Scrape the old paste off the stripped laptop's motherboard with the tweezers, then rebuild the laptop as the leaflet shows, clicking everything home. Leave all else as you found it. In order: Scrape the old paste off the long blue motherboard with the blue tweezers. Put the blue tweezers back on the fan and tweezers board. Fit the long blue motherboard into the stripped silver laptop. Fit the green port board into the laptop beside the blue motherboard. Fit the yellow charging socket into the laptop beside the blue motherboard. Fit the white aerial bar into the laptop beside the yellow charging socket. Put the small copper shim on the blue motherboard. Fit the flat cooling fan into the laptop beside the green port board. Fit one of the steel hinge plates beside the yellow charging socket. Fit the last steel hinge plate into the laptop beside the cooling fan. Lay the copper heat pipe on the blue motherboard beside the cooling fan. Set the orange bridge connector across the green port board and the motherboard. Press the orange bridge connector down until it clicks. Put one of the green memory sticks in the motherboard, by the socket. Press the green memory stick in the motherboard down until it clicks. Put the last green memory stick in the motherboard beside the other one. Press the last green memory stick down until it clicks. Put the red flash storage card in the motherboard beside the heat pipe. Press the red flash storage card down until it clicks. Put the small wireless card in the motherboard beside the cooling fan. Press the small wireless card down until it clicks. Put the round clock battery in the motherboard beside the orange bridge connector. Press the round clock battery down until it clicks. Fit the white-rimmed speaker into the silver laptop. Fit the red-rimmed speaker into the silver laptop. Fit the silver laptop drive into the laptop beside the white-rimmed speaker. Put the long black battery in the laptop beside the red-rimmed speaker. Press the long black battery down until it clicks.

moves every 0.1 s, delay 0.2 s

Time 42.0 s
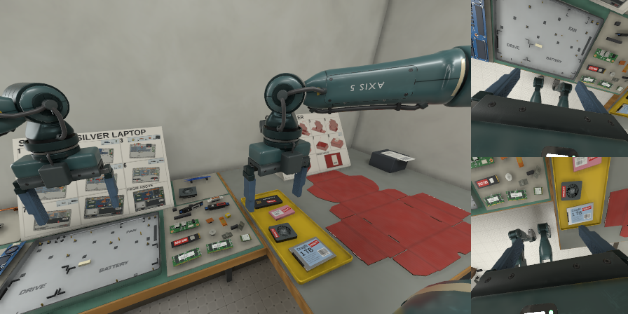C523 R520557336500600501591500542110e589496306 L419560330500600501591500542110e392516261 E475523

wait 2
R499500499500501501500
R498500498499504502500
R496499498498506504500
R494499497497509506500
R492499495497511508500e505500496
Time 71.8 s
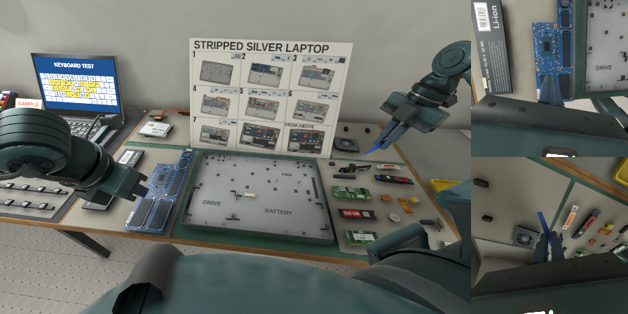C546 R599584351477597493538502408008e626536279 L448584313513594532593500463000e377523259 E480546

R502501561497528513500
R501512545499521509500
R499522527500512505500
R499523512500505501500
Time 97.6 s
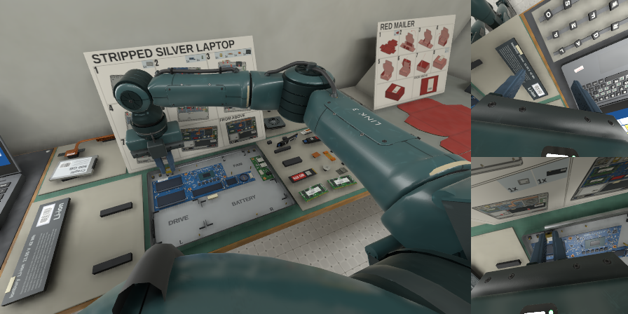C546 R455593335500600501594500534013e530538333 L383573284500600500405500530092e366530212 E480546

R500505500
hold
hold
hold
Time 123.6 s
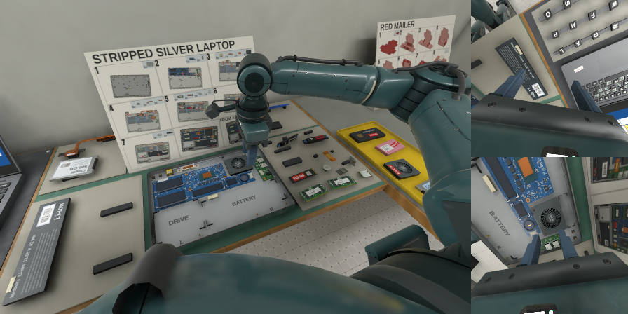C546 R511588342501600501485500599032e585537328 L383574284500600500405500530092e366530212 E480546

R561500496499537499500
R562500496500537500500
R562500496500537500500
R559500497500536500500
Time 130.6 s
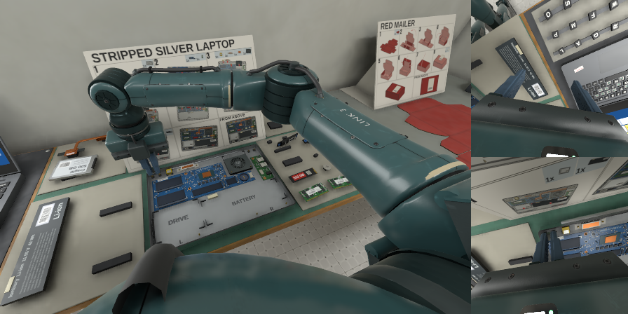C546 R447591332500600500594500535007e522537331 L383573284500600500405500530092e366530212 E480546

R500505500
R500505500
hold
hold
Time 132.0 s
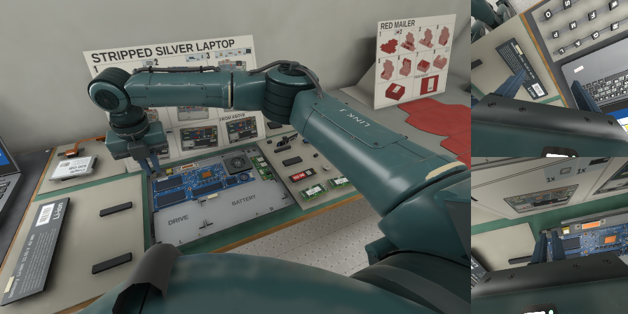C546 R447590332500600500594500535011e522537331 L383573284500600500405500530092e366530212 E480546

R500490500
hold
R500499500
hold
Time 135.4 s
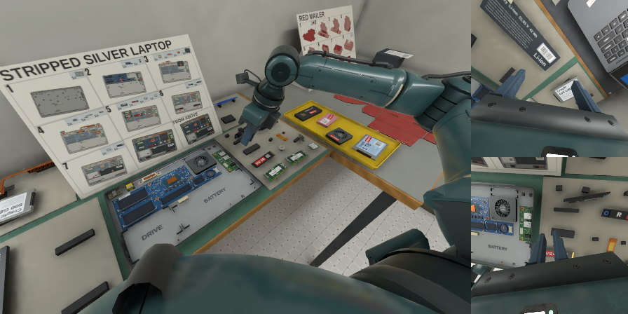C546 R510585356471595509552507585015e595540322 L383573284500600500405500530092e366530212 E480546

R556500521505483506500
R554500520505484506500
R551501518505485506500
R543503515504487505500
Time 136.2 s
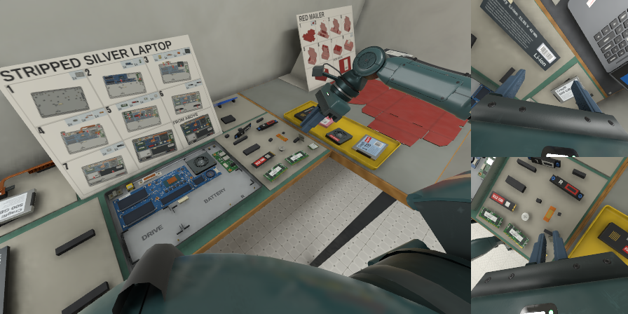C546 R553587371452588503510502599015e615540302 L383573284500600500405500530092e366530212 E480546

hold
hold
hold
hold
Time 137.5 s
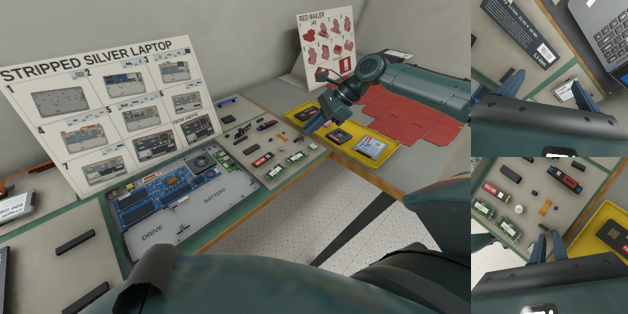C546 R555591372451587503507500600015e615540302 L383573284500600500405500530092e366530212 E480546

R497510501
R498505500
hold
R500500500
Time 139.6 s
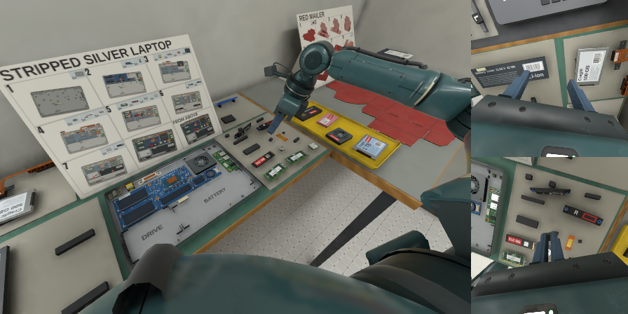C546 R524585367471595508541505591007e602539317 L380580285500600500482500598075e366532212 E480546

R442501490495519489500 L493509507500543500500e500496506
R445500491495519490500 L491509509500543500500
R448501491495518491500 L487509514500542500500
R457505492496514492500 L479508525500534500500
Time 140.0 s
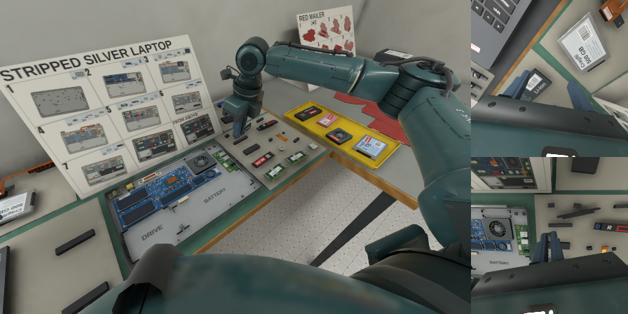C546 R498586363489599505565503576007e578537331 L378584288500600500545500589075e366532214 E480546

R469510494497510494500 L471506537500524500500
R483513497498506497500 L467504544500513500500
R494513499 L467502545500505500500
L471500539e507495541
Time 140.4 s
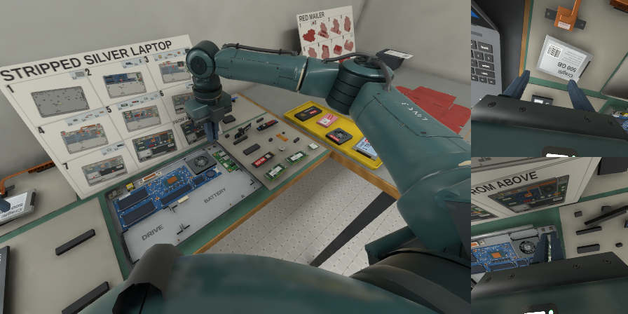C546 R482588360501600501579499562007e554536336 L368587300500600500579500561075e366531223 E480546

L476500532
R500500500 L483499522
L490500513
L495500506
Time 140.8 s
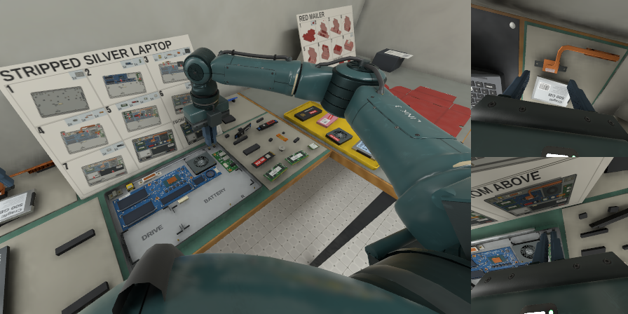C546 R481591360501600501579499561007e552538336 L356587316500600499580500559075e368529241 E480546

hold
hold
hold
hold
R500501500
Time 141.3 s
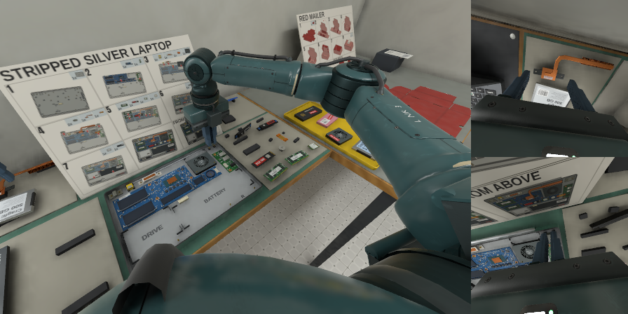C546 R481591360501600500579499561007e552538336 L354587318500600500580500560075e369530245 E480546

R500503500
R500505500
R500506500
R500505500
R500504500
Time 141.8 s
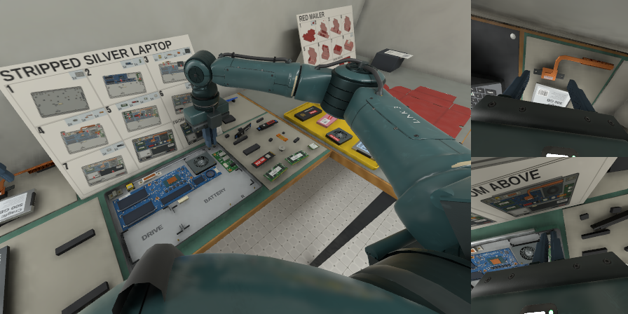C546 R481593360501600500579499561007e552539336 L354587318500600500580500560075e369530245 E480546

R500503500
hold
hold
R500501500 L499509500500499500500
R500500500500500500510 L499516500501498500500
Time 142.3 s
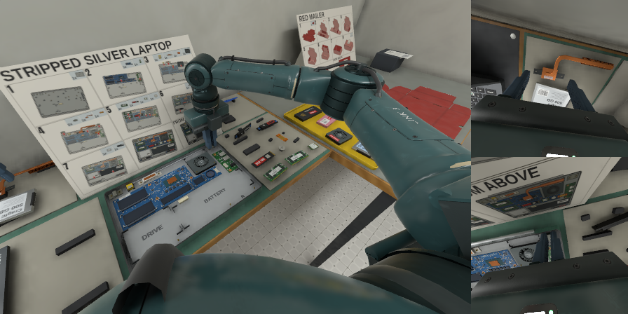C546 R481594360501600501579499561007e552539336 L354587318500600500580500560075e369530245 E480546

R500500500500500500504 L499517500
L500512500
L500507500
R501498500
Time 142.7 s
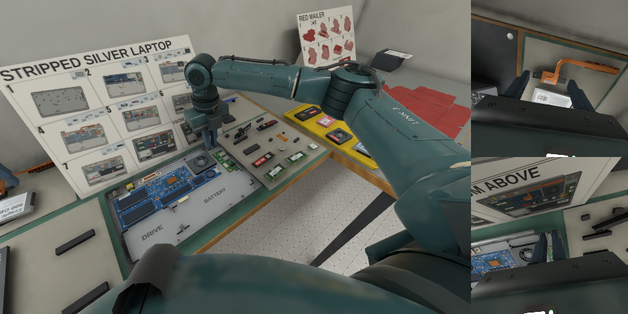C546 R481594360501600501579499561012e552539336 L354592318500600501579500561075e369531244 E480546

R501490500
R505481501500500500512 L500500501500500500481
R523481505e521489500
R544488509500499500500e540491496 L501500500
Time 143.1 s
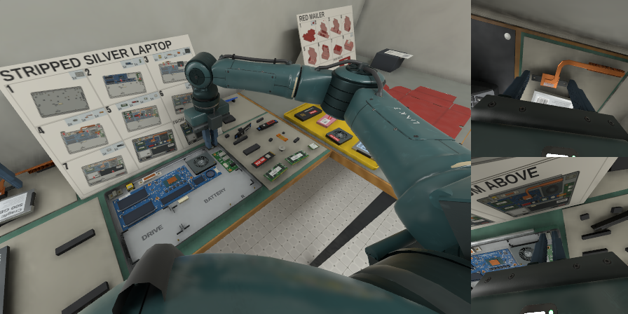C546 R482592360501600501579499561011e553539336 L354594318500600501579500561075e369532244 E480546

R557495512
R560499513500499500500 L500499500
R560500513500498500500
R560500513 L500498500
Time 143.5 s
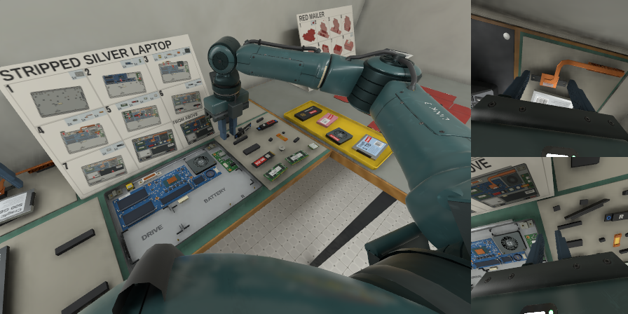C546 R497586363500600501579499562023e567535335 L354594318500600501579500561075e369532245 E480546

R559500512499499499500e540499483 L500490499
R555500512499499499500e535498483 L503481496
R546502510500499500500e527500485 L513480483
R535505508e520501488 L525485468
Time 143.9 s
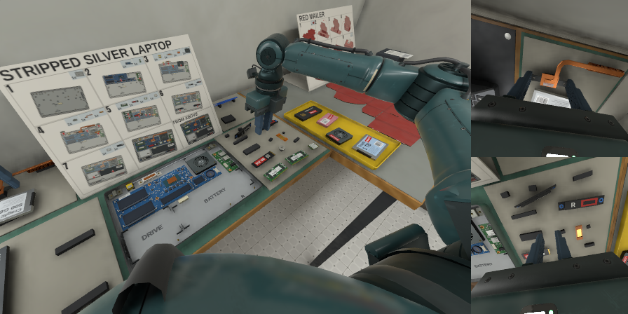C546 R523586369501600500577499563023e586536328 L354592318500600501579500561067e369532244 E480546

R520508504 L532491457
R508509502 L536496452
R502507500 L537500450
L539500451
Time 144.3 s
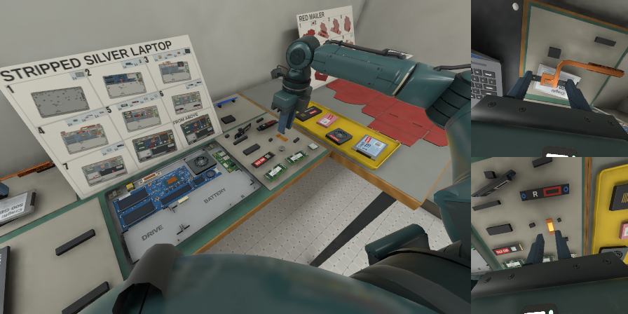C546 R539588372500600500577500564023e595537322 L363586306499600501579500561067e366530231 E480546

R500501500 L544499458
L549500470
L553500494
L554500516e498490537
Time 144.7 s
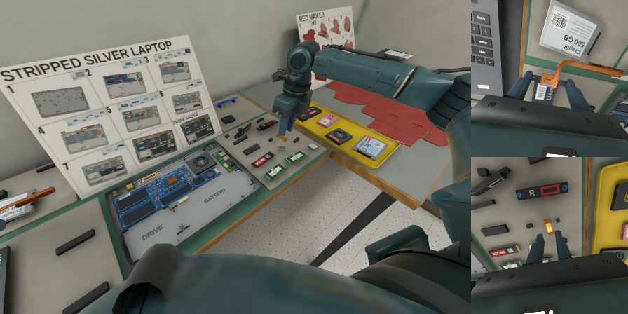C546 R539590372501600500577499564023e596537322 L380586286499600501579500561067e366533212 E480546

L554501530e501484556
L552500535
L551500536
L550500536
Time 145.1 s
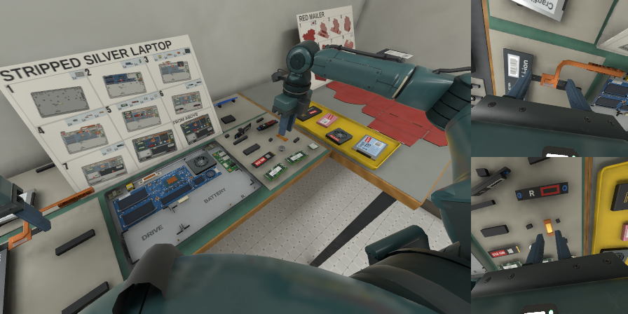C546 R539590372501600500577499564023e595537322 L402586290499600500579500561067e366529225 E480546

L551500535500500499500
L551500535e527491557
L551501536
L550500536
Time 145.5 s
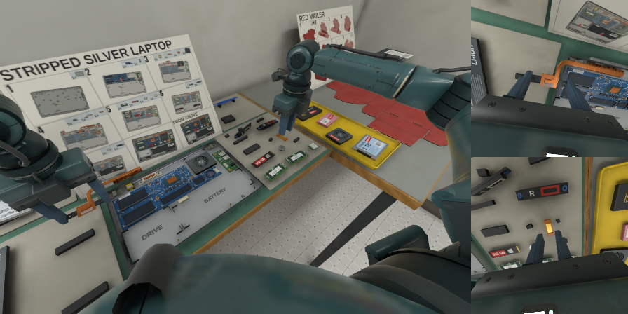C546 R539590372501600500577499564023e595537322 L424585305499600500579501561067e373525252 E480546

L548500534
L544501531
L535506525
L525512518
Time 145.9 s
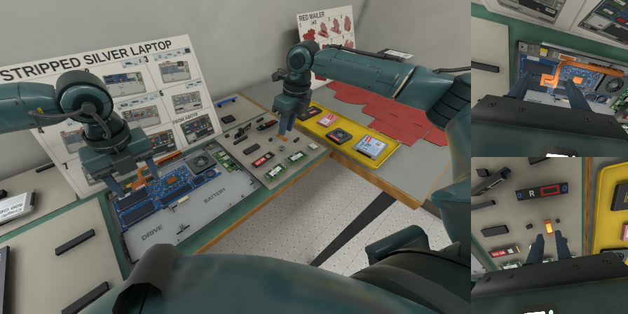C546 R539590372501600500577499564023e595537322 L445586320500600499579501561067e388524274 E480546

L513514510
L504512504
L499507501
hold
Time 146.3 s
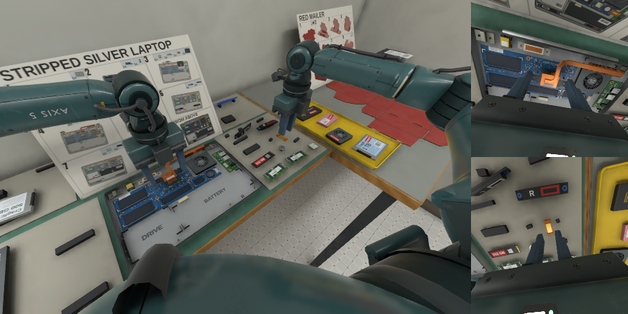C546 R539590372501600500577499564023e595537322 L457590328500600500579500561067e398526283 E480546

hold
hold
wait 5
L500501500501500500500
L500502501501499500500
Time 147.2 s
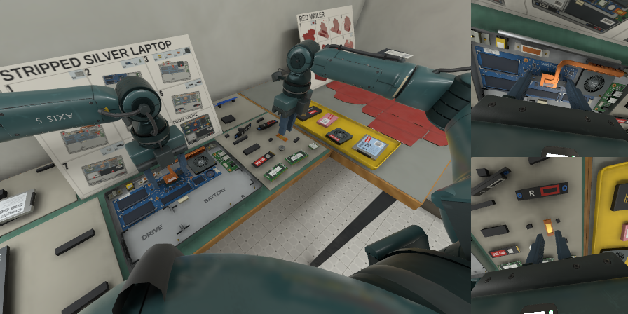C546 R539590372501600500577499564023e595537322 L457592328500600500579500561067e398527283 E480546

L500504501
L501505500
L501505500
L500505500
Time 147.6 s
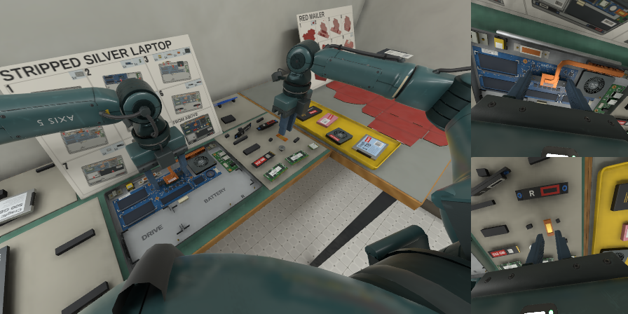C546 R539590372501600500577499564023e595537322 L457593329500600501579500562067e398528283 E480546

hold
hold
hold
R500509500500499500500
R500517500 L499501500501500500510
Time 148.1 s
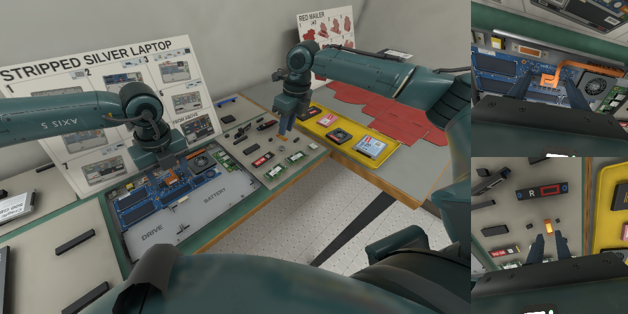C546 R539590372501600500577499564023e595537322 L457594329500600501579500562067e398528284 E480546

R501518500500499499500 L499501500500500500504
R500513500
R499507500 L500501500
hold
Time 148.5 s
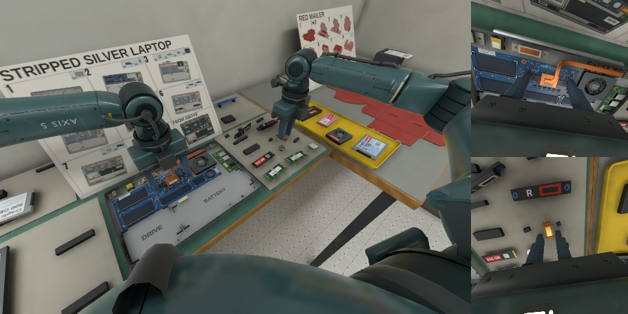C546 R539595372501600500576499565023e595539322 L457594329499600501579500562071e398528284 E480546

hold
R500500500500500500484 L500499500
L500493500
L498485498501500500460
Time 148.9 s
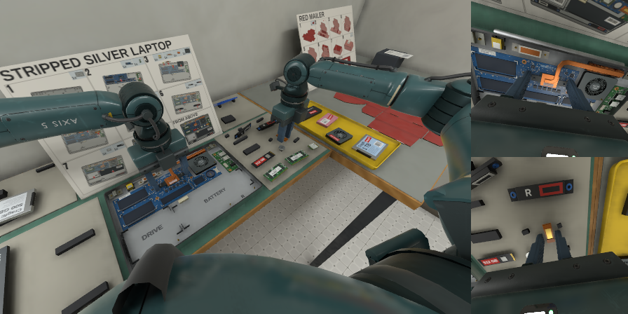C546 R539597372502600500576499565023e595540322 L457594329499600501579500562071e398529284 E480546

L492481486500500500460e488487489
L485483473500500500460e478486480
L479490465500501500460
R500499500 L478496463499501500460
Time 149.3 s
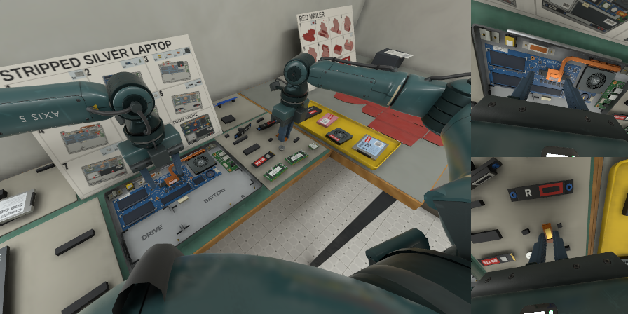C546 R539597372502600500576499565015e595540322 L455588325500600501579500562054e396525281 E480546

R500490500 L481499468499500500460
R498480499500502500500 L485500474499500500500
R489474493500510500500 L490500482
R478476485500520500500 L493500489
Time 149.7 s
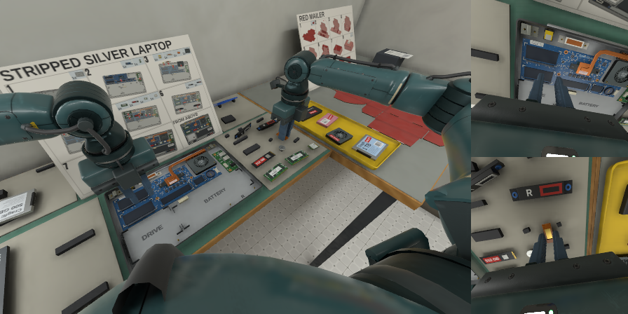C546 R539594372501600500576499565015e595539322 L446586310500600501579500561018e385523271 E480546

R466485477500531500500e488493508 L496500495
R457495471499539500500e483496512
R453500468499543501500e478499513
R453501468500544501500e475500512
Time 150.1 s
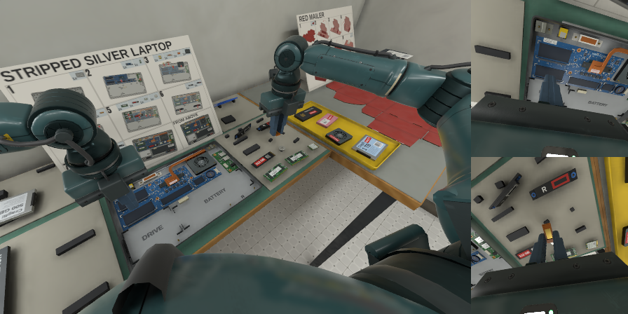C546 R528587365502600501594498535015e592537324 L444587306500600501579500561000e381524266 E480546

R453500468500544500500e472498513
R454500468500543500500
R455500469500543500500
R458501471500541501500
